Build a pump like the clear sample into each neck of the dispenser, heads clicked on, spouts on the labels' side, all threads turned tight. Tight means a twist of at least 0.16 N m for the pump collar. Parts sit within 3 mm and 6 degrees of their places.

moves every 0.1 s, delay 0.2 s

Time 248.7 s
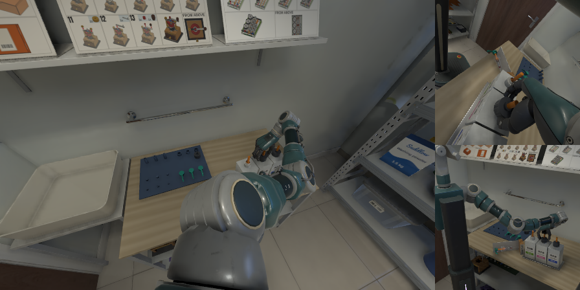C545 R557647379500600500407500463043t515516625i523575625m506574625r490540566l479539560e558600314 E416545

R498499498500514500500i500495500m500495500
R499500499500534499500t500501500i501500500m501500500
R500501499500550499500t501510499i500499499m500498499l500500499
R500500499500555500500t502517497i499495499m500495498r500500497l500500497
R500500500500556500500t502520496i499491498m499491497e486535461
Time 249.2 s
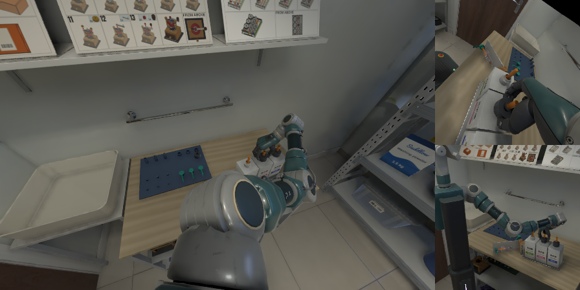C545 R557647379500600500400500504040t514516624i524572625m507572625r490540566l479539559e558607305 E416545

R499500500500557499500t503518497m500490497r500500497l501500497
R499500500500557499500t503518497i499489498m500488497r500500497l501501498
R500500499501557499500l501501498e470529472
R500501499500557499500t503519496r500500497l500500498
R500501499500557499500e460526489
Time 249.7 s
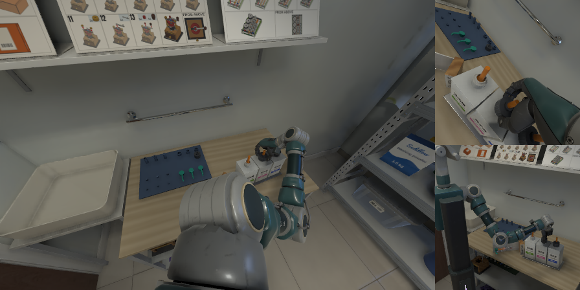C545 R557647380500600500460500592037t515519624i524571625m507571626r490540561l479540555e548623287 E416545

R500501499500556499500r500501497l500500498
R499501498500556499500
R499501499499557498500e452516520
R499501499498557499500r499501499l500501499
R498501499498557499500
